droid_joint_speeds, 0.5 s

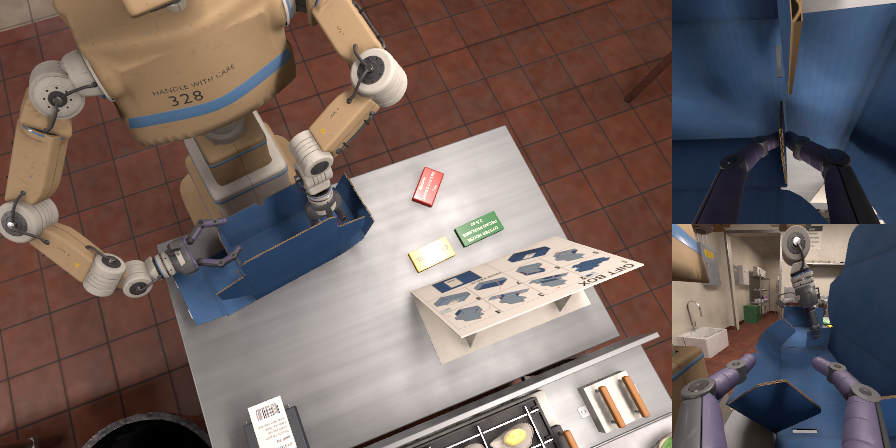R joints 33 48 -56 87 -39 46 116, 344 -124 917, 0 100 -9, 100 0 0, 65, tips 0 -41 146, 0 40 146. L joints 99 5 -119 95 -61 -16 90, 445 106 872, 35 0 -94, -1 100 0, 0, tips 0 6 145, 0 -7 146. Torso joints 518. Base. Camera 777 -82 2081, -27 16 -95, 48 88 1

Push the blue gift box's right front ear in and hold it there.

[0.33, -0.22, -0.20, -0.53, -0.14, 0.23, -0.12, 0.49, 0.000, 0.000, 0.000, 0.000, 0.000, 0.000, 0.00, 0.00, 0.00, 0.00, 0.00, 0.00, 0.00, 1.00, 0.000, 0.000, 0.000, 0.000, 0.000, 0.000, 0.000, 0.000, 0.000, 0.000]
